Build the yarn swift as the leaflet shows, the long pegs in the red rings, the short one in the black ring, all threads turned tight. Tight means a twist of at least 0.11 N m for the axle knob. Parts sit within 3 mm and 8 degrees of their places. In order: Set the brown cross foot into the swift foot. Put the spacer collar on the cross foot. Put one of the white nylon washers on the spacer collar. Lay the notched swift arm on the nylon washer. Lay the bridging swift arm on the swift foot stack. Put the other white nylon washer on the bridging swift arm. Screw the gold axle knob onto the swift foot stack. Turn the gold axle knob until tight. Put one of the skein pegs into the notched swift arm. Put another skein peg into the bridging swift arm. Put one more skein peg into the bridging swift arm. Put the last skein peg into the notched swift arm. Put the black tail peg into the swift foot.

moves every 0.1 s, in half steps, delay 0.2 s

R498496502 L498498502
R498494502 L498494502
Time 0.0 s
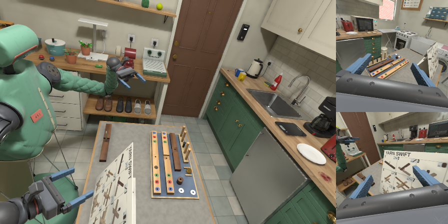C534 R458652347566518573575495434110e331720270 L484632494577520439437509423110e412716603

R498488502e504488498 L496488502e500494498
R496478502e502478498 L496480502e498484498
R496470502e502466498 L496470502e498474498
R496462502e502460496 L498462502e500466498
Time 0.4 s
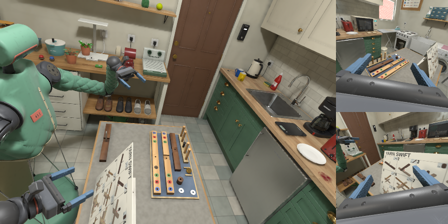C534 R459650347566518573575495434110e331719270 L484630494577520439437509423110e413715603

R498452502e506452496 L498452502e504458498
R498446502e510448493 L498448502e506454498
R498444502e509446491 L498444502e508452497
R498446502e508448493 L498448502e506456498
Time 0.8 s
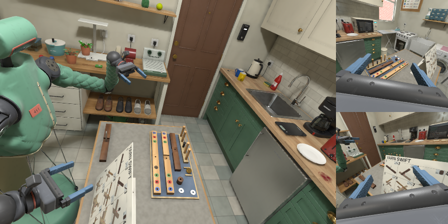C534 R458642347566518573575495434110e331712270 L484622494577520439437509423110e413707603

R498452502e504450496 L496452504e500458498
R496452502e502450498 L496454504e498458498
R496454502e502452498 L496456502e498460498
R496448502e506448496 L498450502e504456498
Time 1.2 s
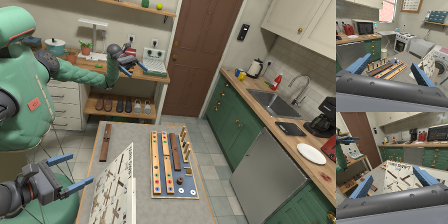C534 R459631347566518573575495434110e332701269 L484611494577520439437509423110e414697603

R498454502e504450496 L498452502e502458498
R498454502e504452496 L498454502e502458498
R498454502e504454496 L496456502e500460498
R496456502e504454498 L496458502e498464498
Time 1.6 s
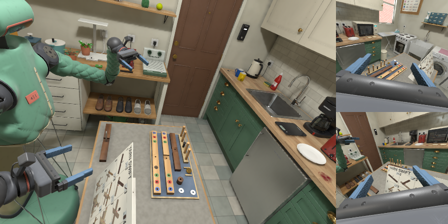C534 R458622347566518573575495434110e332692269 L484602494577520439437509423110e414687603

R496456502e502452498 L496456502e500462498
R496452502e504450496 L498452502e502458498
R498452502e506452496 L498454502e502458498
R498452502e506450496 L498452504e502458498
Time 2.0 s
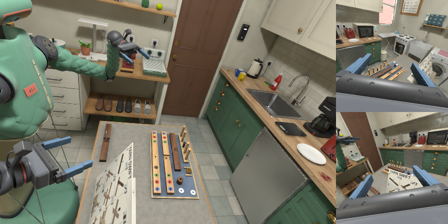C534 R458613347566518573575495434110e332683269 L484593494577520439437509423110e414678603

R498452502e504450496 L496452504e500458498
R496456502e502452498 L496456502e498462498
R496454502e504452496 L496456502e498460498
R496454502e504452496 L496456502e500460498
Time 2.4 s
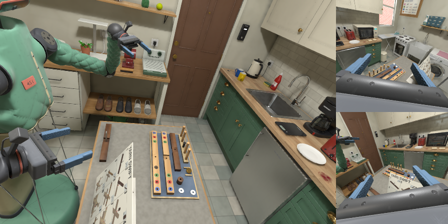C534 R459603347566518573575495434110e332674269 L484583494577520439437509423110e414669603

R498452502e506452496 L496454502e502460498
R498452502e506450496 L498452502e502458498
R496454502e504450496 L498454502e500458498
R496458502e500452498 L498458504e498462498
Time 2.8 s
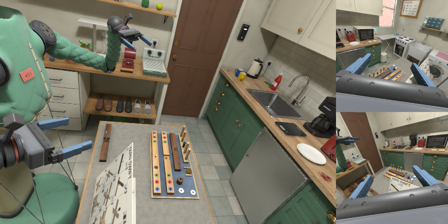C534 R459594347566518573575495434110e332664269 L484574494577520439437509423110e414660603

R496464502e498458500 L496466504e492470497
R496474502e500468500 L496474502e492478497
R496484502e502480498 L496486502
hold
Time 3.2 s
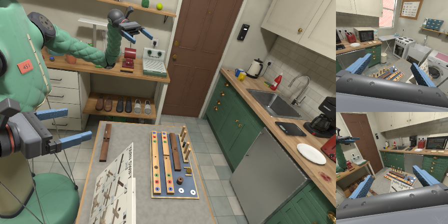C534 R458586347566518573575495434110e331656270 L484567494577520439437509423110e413651604

hold
R498496502
hold
hold
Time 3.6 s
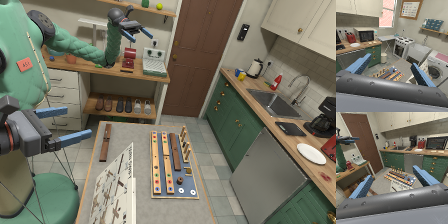C534 R458586347566518573575495434110e330654270 L484566494577520439437509423110e412650604

Le497490510
Le482466533
Le471446550
Le468436554
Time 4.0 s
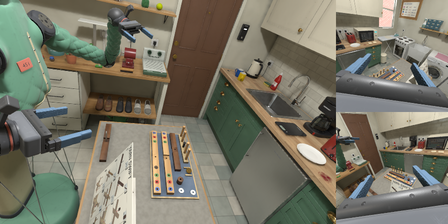C534 R458586347566518573575495434110e330654270 L484566494577520439437509423110e412649605

Le469436550
Le469434546
Le471436542
Le471434540
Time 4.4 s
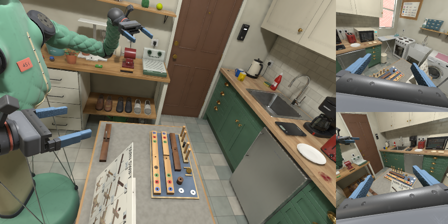C534 R458586347566518573575495434110e330654270 L484566494577520439437509423110e405636616

Le472436536
L496496502e474440532
Le476444528
Le479446521
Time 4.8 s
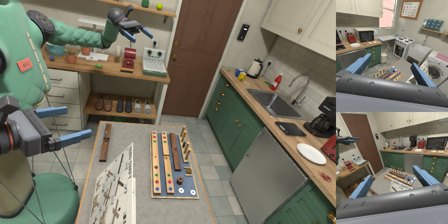C534 R458586347566518573575495434110e331654270 L484566494577520439437509423110e398622624

Le479448521
Le481446517
Le483450515
Le487456511
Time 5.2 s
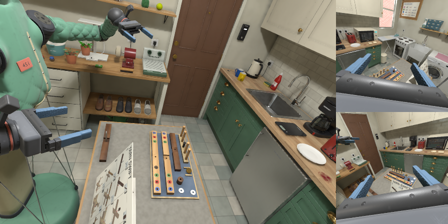C534 R458585347566518573575495434110e331654270 L484566494577520439437509423110e393609629

hold
hold
hold
L512524493504504506460
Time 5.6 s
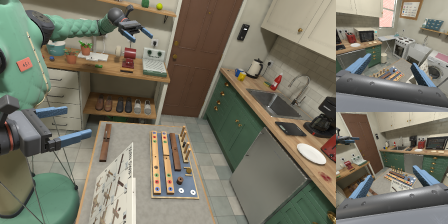C534 R458586347566518573575495434110e330654270 L484566494577520439437509423110e390601632

L527552486511508513460
L545568477517514519460e555514476
L554570472520516523460e568512471
L558572468524518524460
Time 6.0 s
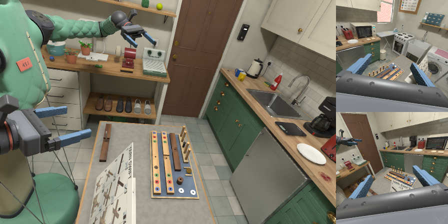C534 R458585347566518573575495434110e330654270 L488573492573528437433509426096e393603631

L558572468526518526475
L556566470526518524500
L556570470528518522500
L558570472528518522500
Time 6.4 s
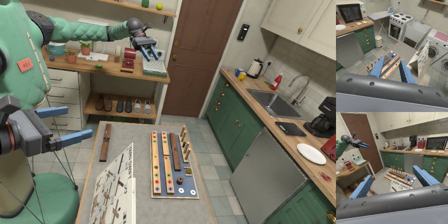C534 R459586347566518573575495434110e331654270 L501589485557551435423507437042e408605624

L558572474529518520500
L558572474529518520500
L558576474531518518500e582500432
L559576476531516516500e578498431
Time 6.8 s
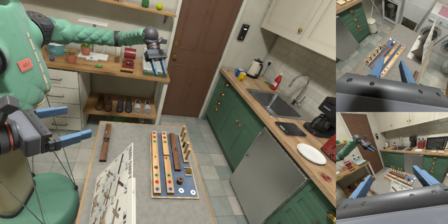C534 R458586347566518573575495434110e331654270 L513602480541569440415505448042e426608613

L557578478531516516500e575498427
L557582478531518514500
L559584478531518514500
L559590480533516512500
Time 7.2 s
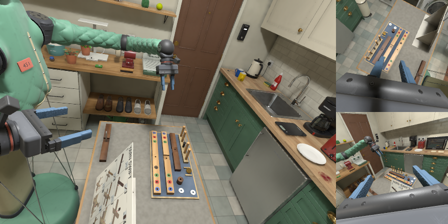C534 R458586347566518573575495434110e330654270 L528622474521587455407503462042e442607599

L557590480531514510500
L551592483529514508500
L547594485526514506500
L545598487526514504500
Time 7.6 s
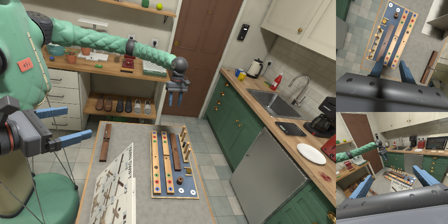C534 R459586347566518573575495434110e330654270 L540641469508596473403501475042e456608583

L539600487522512503500
L535604490520510503500
L530604492516508501500
L522604495512506499500
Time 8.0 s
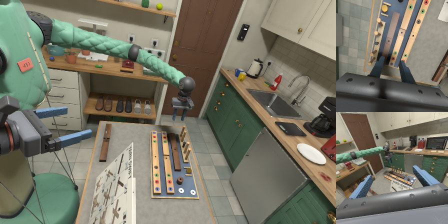C534 R458586347566518573575495434110e330654270 L550663466501600491401500485042e465611568

L514602497510504499500
L508582499
L502560500
L498530502500500498500
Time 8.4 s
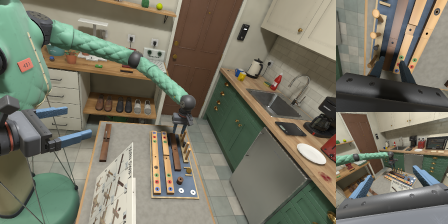C534 R458586347566518573575495434110e330654270 L555685464499600500401499489042e468618558

hold
hold
hold
hold
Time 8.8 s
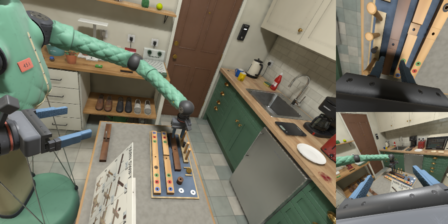C534 R458586347566518573575495434110e330654270 L555691464500600500401500489042e468621556

hold
L498496502
L496494502
hold
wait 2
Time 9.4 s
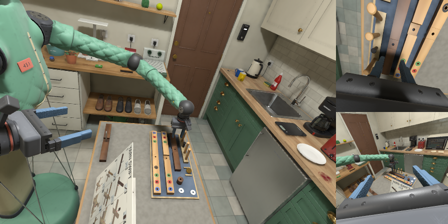C534 R458586347566518573575495434110e330654270 L555691464500600500401500489042e468621556

L500522504
L500548504500502500500
L500562504
L502562504
L500564504500502500500
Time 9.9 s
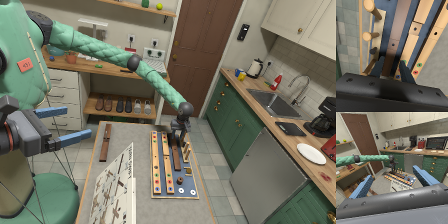C534 R458586347566518573575495434110e330654270 L555696464500600500401500489042e467624555

L500562502
L498546502
L496536502
L498516502
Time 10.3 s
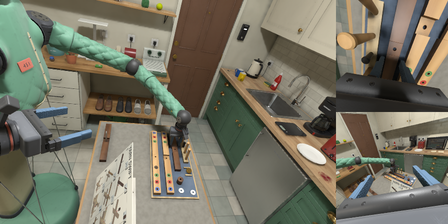C534 R458586347566518573575495434110e330654270 L556710465500600500400500491042e466630552

hold
hold
L498496502500500500460
L498496502500500500460
L498496502500500500460
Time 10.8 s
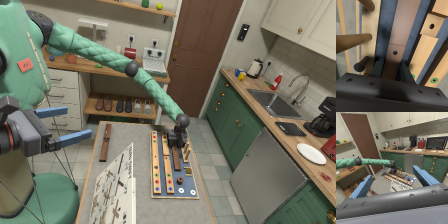C534 R458586347566518573575495434110e330654270 L556715465500600500400500491042e466632550

L498498502500500500464
hold
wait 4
L496472502
L488448501500496500500
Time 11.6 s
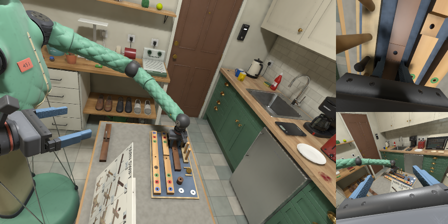C534 R458586347566518573575495434110e330654270 L556715465500600500400500491035e466632550

L464434500500484498500
L432436499500474500500
L412446498500466500500
L408458496498462500500
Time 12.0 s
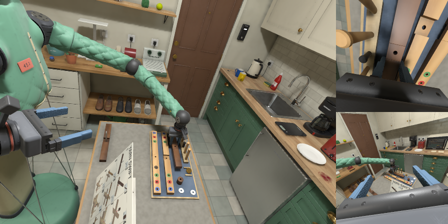C534 R459586347566518573575495434110e330654270 L555709465500600500401500488035e466629555

L404470496498460502500
L406476496500462502500
L403480494500462502500
L408480496498462502500
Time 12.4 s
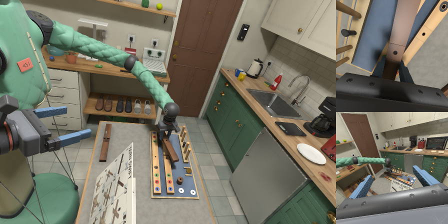C534 R458585347566518573575495434110e330654270 L537699464501600500407501463035e460628566

L406482496498462502500
L404484496500462500500
L404486496500462500500
L406488496500462502500
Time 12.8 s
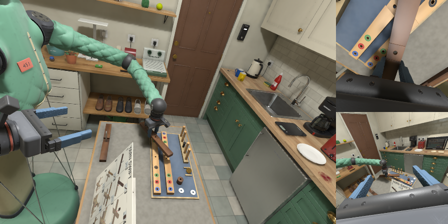C534 R458586347566518573575495434110e330654270 L517695462500600500421500439035e454631574

L406488496500462502500
L406488498500462500500
L404490496500460500500
L404490496500460500500
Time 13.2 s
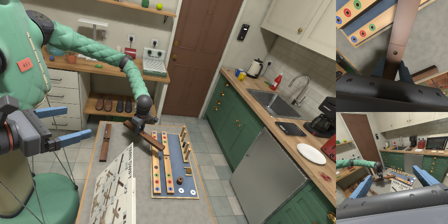C534 R458585347566518573575495434110e330654270 L495692461500600500444500417035e449635578

L406492496498462502500e480526507
L406494498498464502500e480526505
L404496496500462500500e480530501
L406496496500462500500
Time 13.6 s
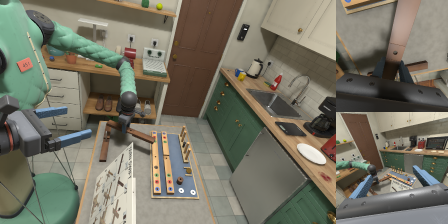C534 R458586347566518573575495434110e330654270 L475690459500600500470500405035e444641582

L408498496500462500500
L412500498500464500500
L430502499500472500500
L450506499500482502500
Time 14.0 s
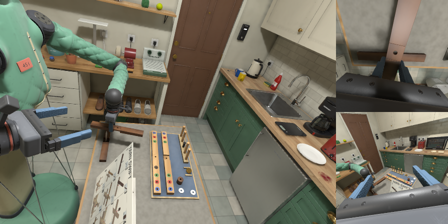C534 R458586347566518573575495434110e330654270 L455690458500600500498500400035e438648582

L472504500500490502500
hold
hold
hold
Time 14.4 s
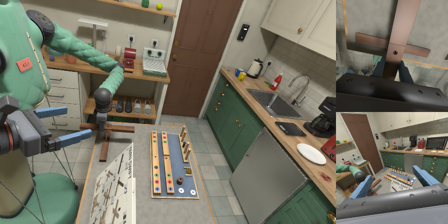C534 R458586347566518573575495434110e331654270 L444691457500600500514500401035e434654582

hold
hold
hold
L490504497
L481510491
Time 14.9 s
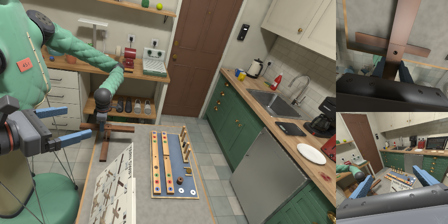C534 R458586347566518573575495434110e331654270 L444691457500600500514500401035e434654582

L485516493
L494518498
L498524502
L498526502
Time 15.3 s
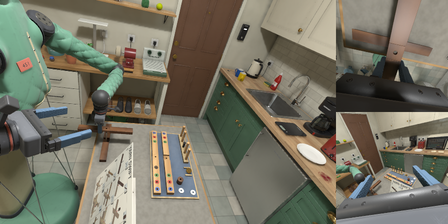C534 R458586347566518573575495434110e331654270 L442694456500600500514500401035e434656580

L498522502
L498518502500500498500
L498508502
hold
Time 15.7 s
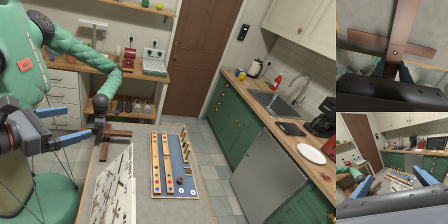C534 R458586347566518573575495434110e331654270 L442699456500600500514500401035e432658581

hold
L498520502e500502500
L498542502
L498550502
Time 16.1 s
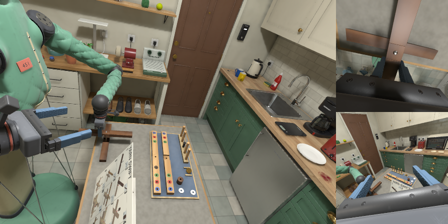C534 R458586347566518573575495434110e331654270 L442701456500600500514500401035e432658581

L498546502
L498534502
L498522502
L498514500
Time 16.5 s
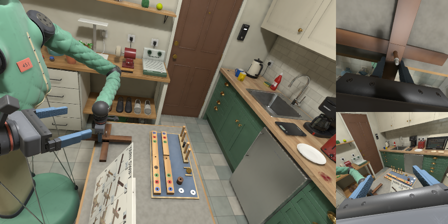C534 R458586347566518573575495434110e331654270 L442711456500600500514500401035e429661581

L498512500
hold
L498500502
hold
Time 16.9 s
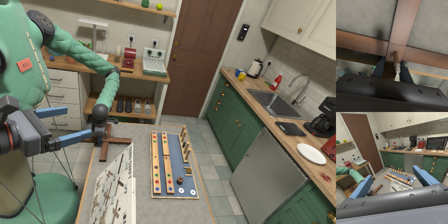C534 R458586347566518573575495434110e331654270 L442716456500600500514500401035e428662581

hold
L498502502
L498508502
L498506502
L498500502500500500510
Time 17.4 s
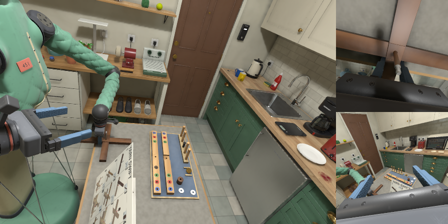C534 R458586347566518573575495434110e331654270 L442716456500600500514500401035e427662581

L498500502500500500509
hold
hold
hold
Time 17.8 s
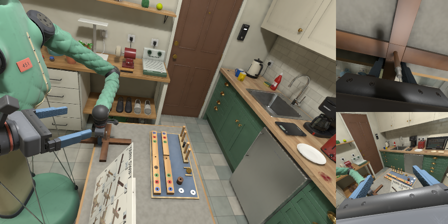C534 R458586347566518573575495434110e331654270 L442717456500600500514500401044e427663581

hold
L498472502
L502446502
L521440509500504498500e526468502
L545446511500506496500e530460506
L576458501500512494500e540460493
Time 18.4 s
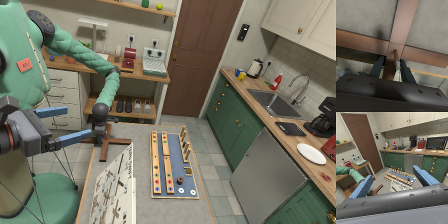C534 R458586347566518573575495434110e331654270 L443712456500600500514500401044e428661581

L595468486501516492500
L608474471501518488500
L606480465499518488496
L605484459499520488500
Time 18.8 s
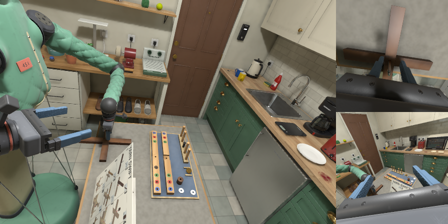C534 R458585347566518573575495434110e331654270 L458703456504600500506500400044e436653580

L605484457499520486500
L603488455499518486500e551474448
L603490453497518488500
L601490451497520488500
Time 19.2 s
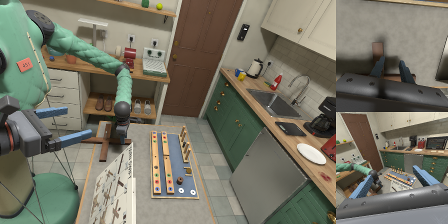C534 R459586347566518573575495434110e330654270 L478700449511599499493500400040e446649571

L599492451497520486500
L599494449495518486500
L603494447495518488500
L603494445495520488500
